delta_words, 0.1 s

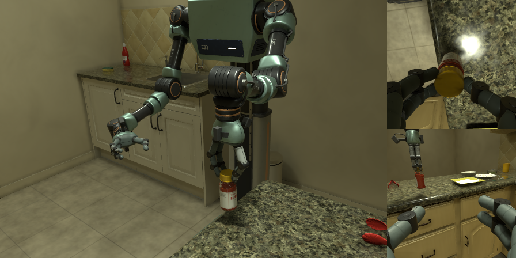R -225 445 998, 41 0 -91, -91 0 -41, 69, tips 0 -44 146, 12 43 147, -12 43 147. L 68 401 732, -1 100 0, 64 0 -77, 29, tips 0 22 145, 12 -24 146, -12 -24 146. Camera 548, -2 35 93, 100 5 0

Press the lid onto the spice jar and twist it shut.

R right 0 open 1t500500500i500500500m500500500 L right 21 down 20 near 14 ccw 4 close 15t500471487i500525491m500525491
